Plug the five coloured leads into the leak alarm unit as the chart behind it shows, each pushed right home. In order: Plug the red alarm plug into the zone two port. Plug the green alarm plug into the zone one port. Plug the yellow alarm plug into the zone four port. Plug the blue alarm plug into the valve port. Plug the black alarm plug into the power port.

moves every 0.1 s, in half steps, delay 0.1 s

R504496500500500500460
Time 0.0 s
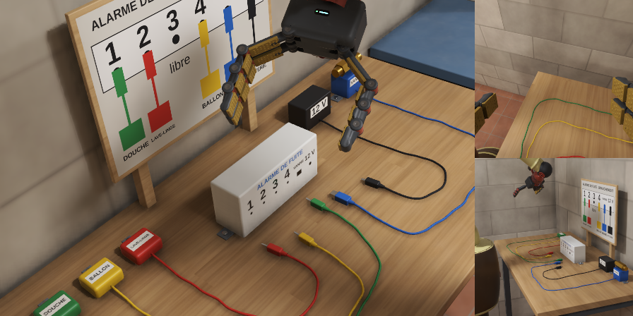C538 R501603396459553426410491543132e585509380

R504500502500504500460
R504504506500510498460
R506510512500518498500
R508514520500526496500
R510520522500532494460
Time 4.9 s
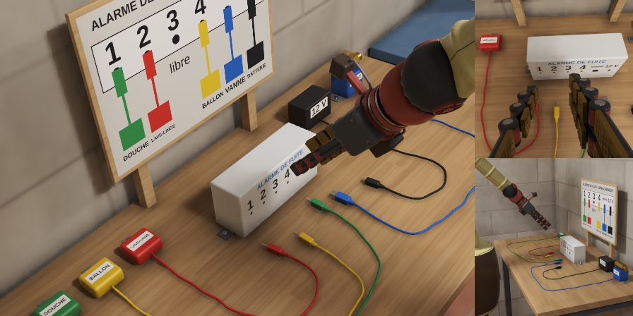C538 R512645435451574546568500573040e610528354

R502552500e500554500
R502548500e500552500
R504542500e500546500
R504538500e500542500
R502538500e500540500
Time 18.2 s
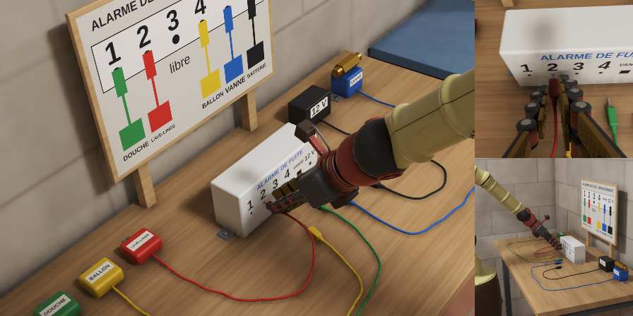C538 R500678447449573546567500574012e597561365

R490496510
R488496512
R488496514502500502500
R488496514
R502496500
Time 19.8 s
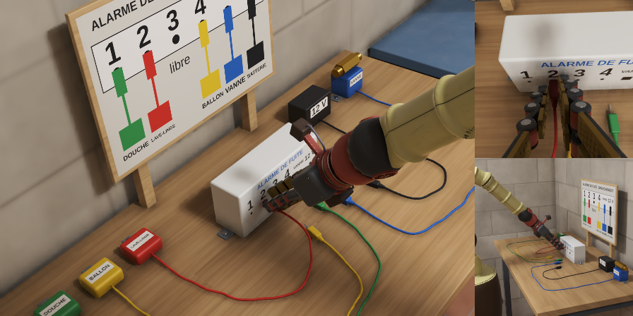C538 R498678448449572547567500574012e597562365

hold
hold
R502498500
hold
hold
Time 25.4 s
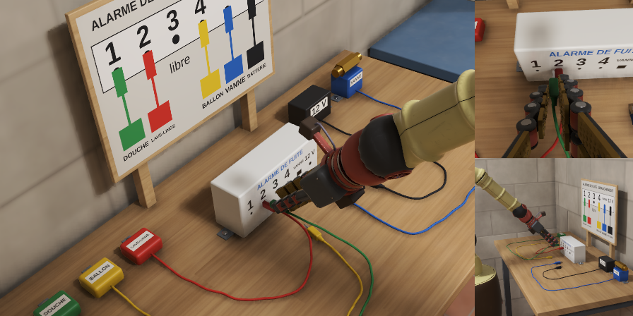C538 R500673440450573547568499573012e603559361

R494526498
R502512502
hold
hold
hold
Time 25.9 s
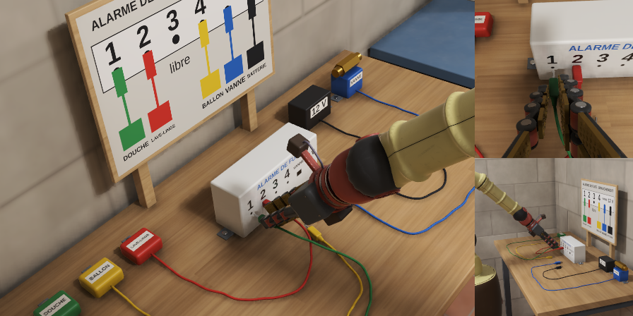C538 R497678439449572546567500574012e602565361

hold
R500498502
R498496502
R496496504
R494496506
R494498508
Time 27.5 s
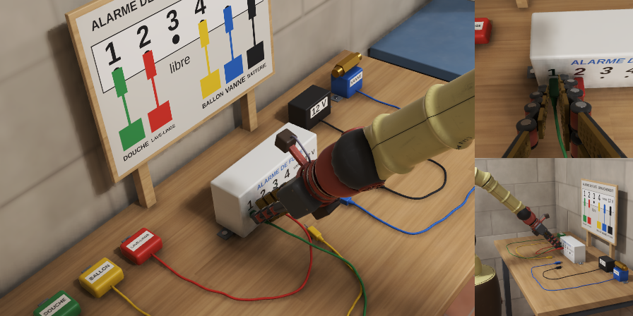C538 R493678442450573546568500574012e596563365

hold
hold
hold
R504496498
hold
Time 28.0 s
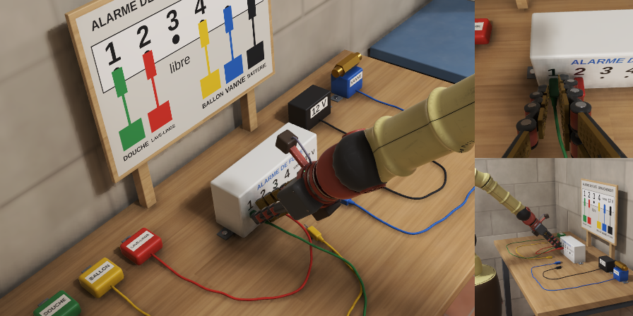C538 R493678442449573547568500574012e597564364

hold
R504496498500500502515
R504496498500500500509
hold
hold
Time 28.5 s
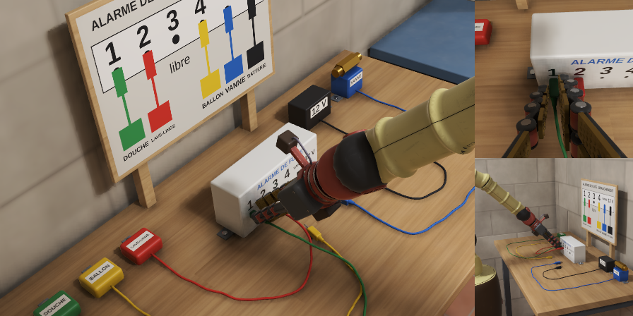C538 R493678441449572547568500574015e598565364

hold
hold
R508492496
R514480490
R528470484500504502500
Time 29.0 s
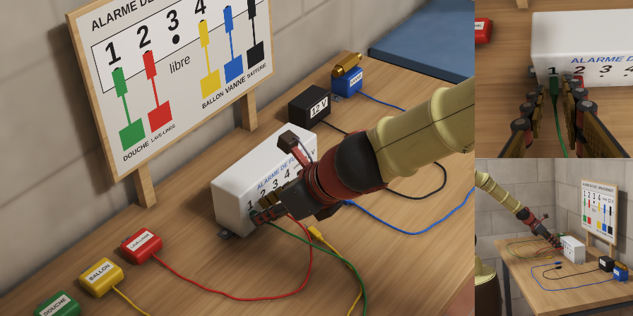C538 R494677441449572547568500574021e598564364

R548468484498510500500
R570476486498516498500
R586488492498520498500
R584510496498524498500
R570532498498524498500
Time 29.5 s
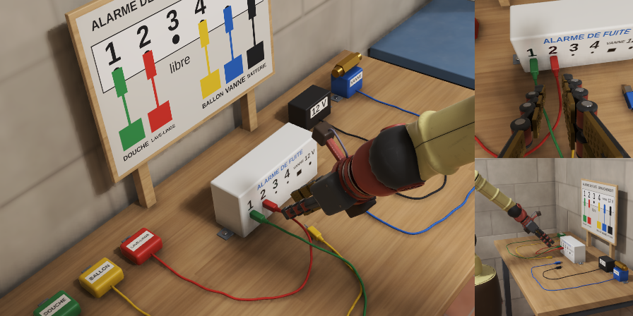C538 R509672437455573552576501565021e610561356

R546546498498518498500
R522546500500512498500
R506532500
R502516500
R502504500
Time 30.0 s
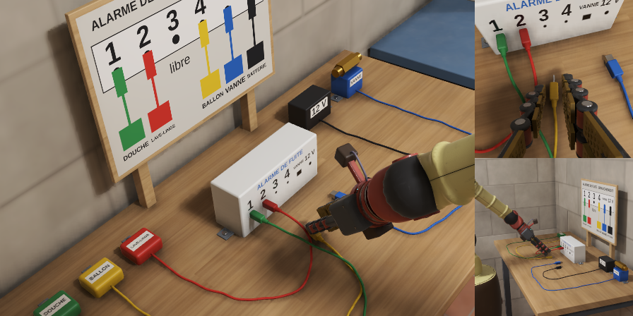C538 R516682437462574556583500556021e614570354

hold
hold
hold
R502508500
R500518500500502500500
R500520502
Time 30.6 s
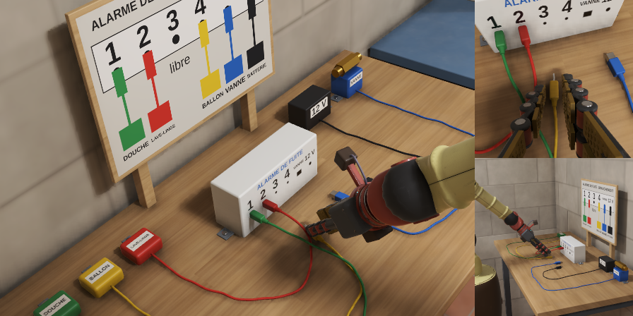C538 R516685437463574556583500555021e613572354

R502512500500502502500
R504508500
hold
R502500500
hold
R502500500500500500479
hold
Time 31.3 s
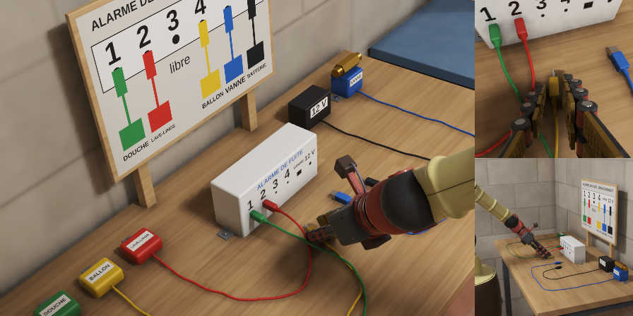C538 R516687437463574557584500555021e613574354

hold
hold
hold
hold
hold
hold
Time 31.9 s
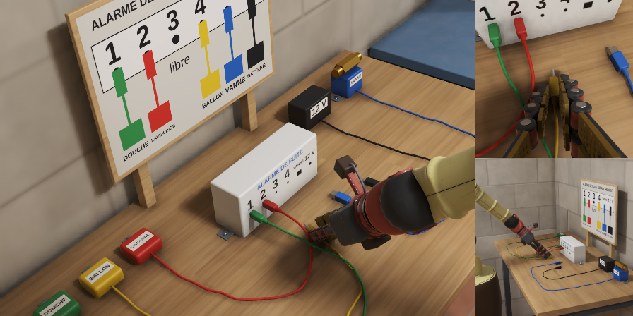C538 R516687437463574557584500555012e613574354

hold
hold
R500484502500498500500
R500468508500496500500
R498456526500486500500
R498458544498478500500
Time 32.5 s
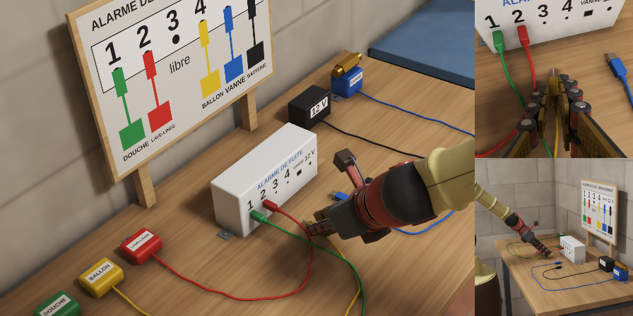C538 R516684438462574556582500557012e613572354

R496468556498476500500
R494482558500478500500
R496490556502480500500
R498492548502486500500
R500492538500492502500
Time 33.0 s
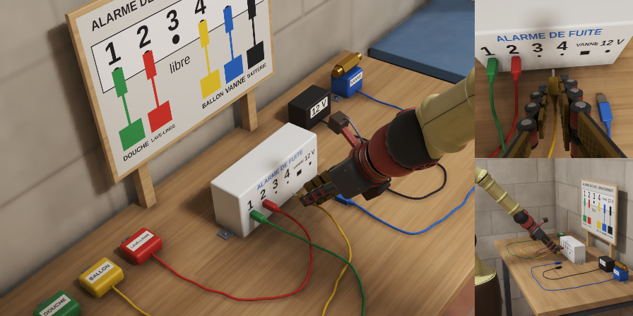C538 R514678454451574546569500573012e597555365

R500494524500496502500
R502494512
hold
hold
hold
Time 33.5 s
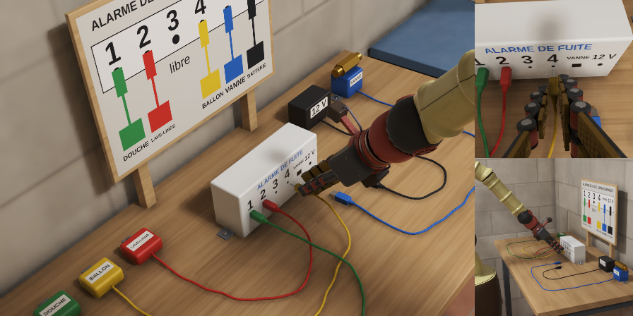C538 R514678457450574545567501574012e595554368

hold
R500498500
R500498502
R498498504
R496496506
R494496508
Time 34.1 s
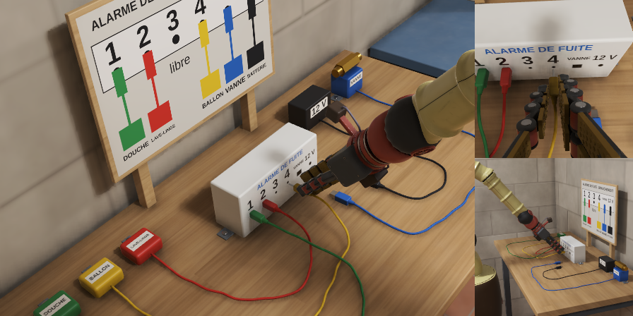C538 R513678458450574545567501574012e595554369

R492496508
R492498510
R490498510
R492498508
R490496510
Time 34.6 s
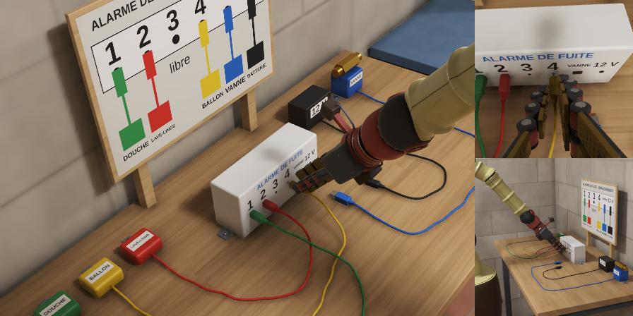C538 R511678459450574545567501574012e593554371

R488496512
R502498500500500500500
R504496498
hold
hold
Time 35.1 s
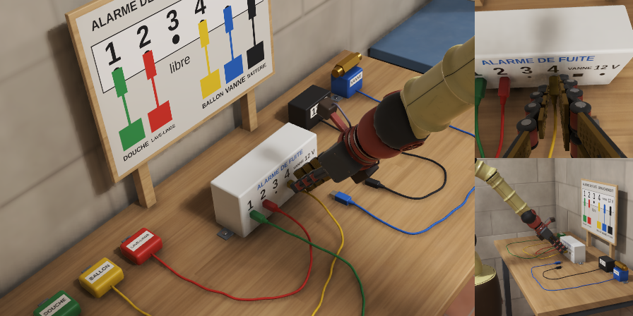C538 R511678460451574545568500574012e592553372

hold
hold
R506496496502500502500
R508496494
R508496494500500500500
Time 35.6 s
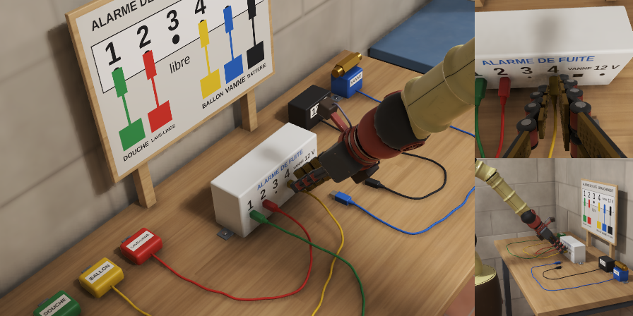C538 R511678460450574545567500574012e593554371

hold
hold
hold
hold
R502498500
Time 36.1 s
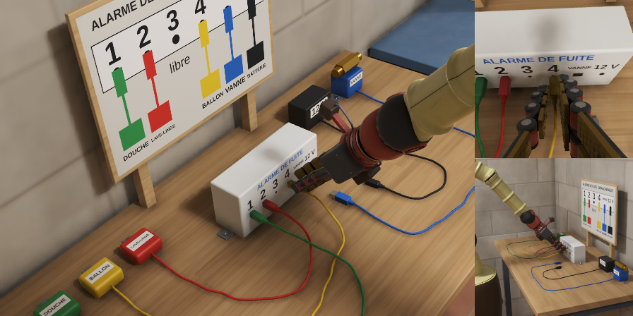C538 R511678460450573546567500574012e594554370

R498498502
R496498506
R492498510
R488498512
R486498514
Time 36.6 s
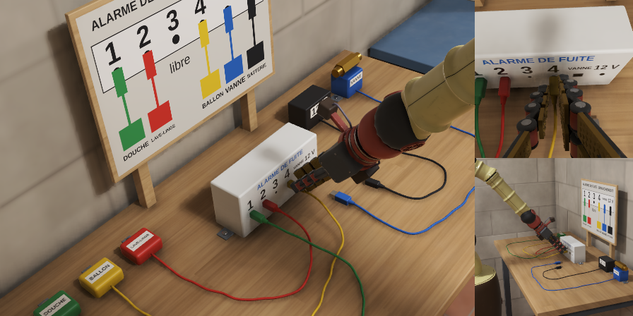C538 R510678460451574545568500574012e592553372

R500498502500500500500
hold
R502498500502500502500
hold
hold
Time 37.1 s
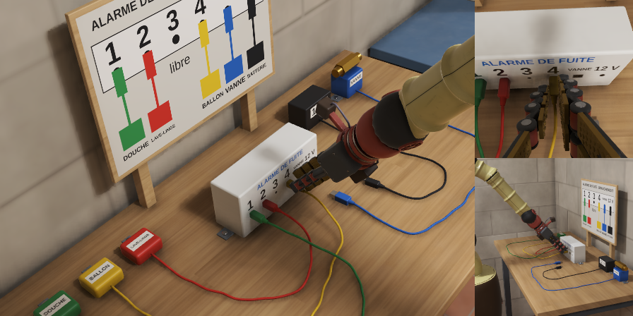C538 R510678460451574546568500574012e592554372

hold
R502496500
R502496498
hold
R504496498
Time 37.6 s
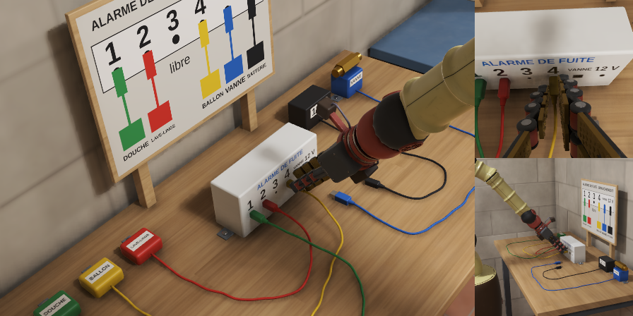C538 R510678460451574546568500574012e592554372

hold
hold
R504498498500500502514
R504498498500500502510
hold
hold
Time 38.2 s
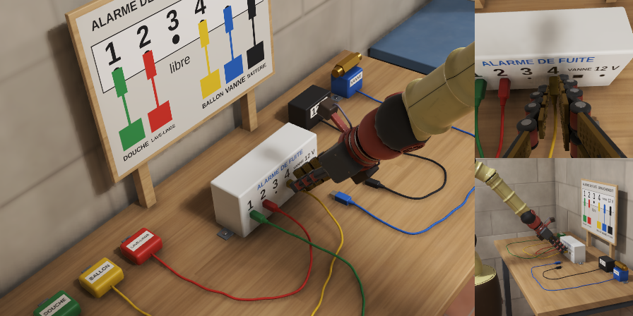C538 R510678460450573546568500574012e593555371

hold
R502496500
hold
R508486494
R518472486500500500508
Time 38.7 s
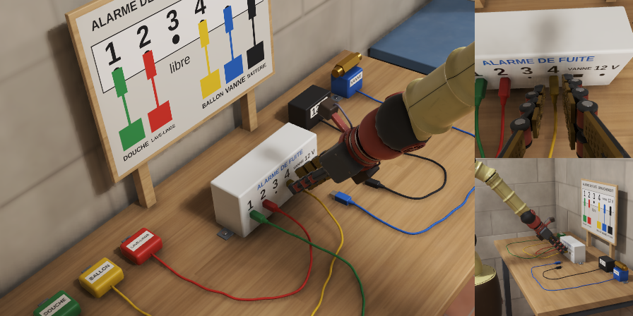C538 R511678460450574546568500574022e593554370

R546466486500498500500
R572474490500496500500
R588502498500496500500
R588528504500496500500
R566544506
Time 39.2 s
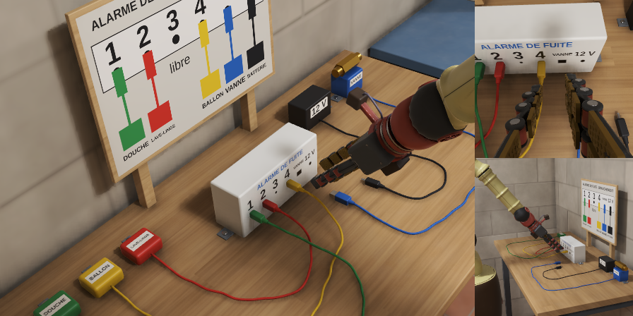C538 R526674458449573545566500575030e599549365

R538544504
R516532500500500500500
R508516498
hold
hold
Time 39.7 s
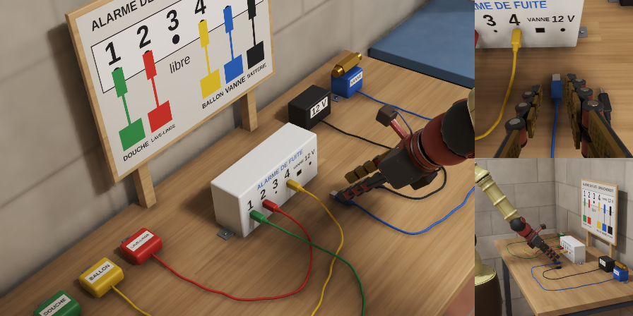C538 R533683459448573544565501576030e598553367

R502496500
hold
R502498500
R500506504
R498516508
R498520508
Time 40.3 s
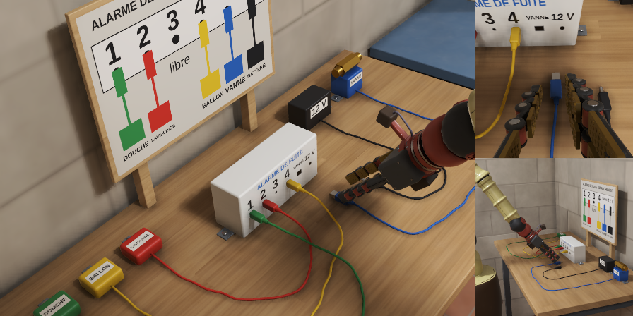C538 R533684459448573544565500576030e597554368

R500516502
R502508498
R504504498
R502504498500502500500
hold
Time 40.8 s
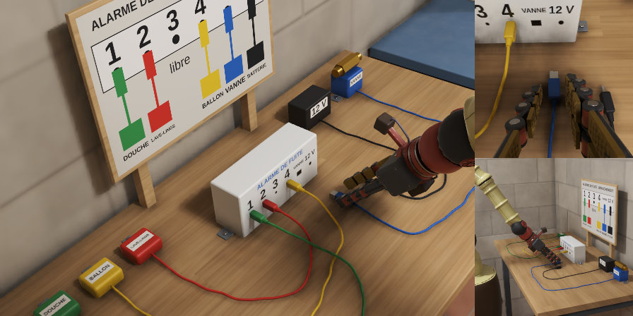C538 R532687460448573544565500576030e597556369

R502504498
R502504498498500500470
hold
hold
hold
